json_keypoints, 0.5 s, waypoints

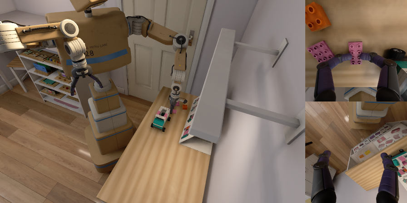R 283 -122 1081, 0 0 -100, 0 100 0, 126, tips 0 -74 146, 0 74 147. L 383 384 784, 0 0 -100, 67 -74 0, 17, tips 0 17 130, 0 -17 130. Base. Camera 1023 -150 1660, -62 36 -70, 46 89 5
{"right": {"points": [283.8, -121.5, 1200.7, 283.5, -194.9, 1080.9, 283.4, -48.8, 1080.5], "thumb": [0.0, -74.4, 146.1], "index": [0.0, 73.7, 146.7]}, "left": {"points": [383.4, 383.7, 904.4, 395.3, 370.1, 784.3, 370.5, 397.8, 784.5], "thumb": [0.0, 16.7, 129.8], "index": [0.0, -17.1, 130.4]}, "base": [0.0, 0.0, 0.000]}

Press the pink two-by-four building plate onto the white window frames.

{"right": {"points": [284.0, -121.5, 1200.7, 283.7, -194.8, 1080.8, 283.7, -48.7, 1080.6], "index": [0.0, 73.6, 146.8]}, "left": {"points": [383.1, 384.9, 915.2, 389.9, 376.9, 795.1, 375.0, 393.5, 795.3], "thumb": [0.0, 13.7, 128.8], "index": [0.0, -11.8, 128.3]}, "base": [-0.2, 0.2, 0.000]}
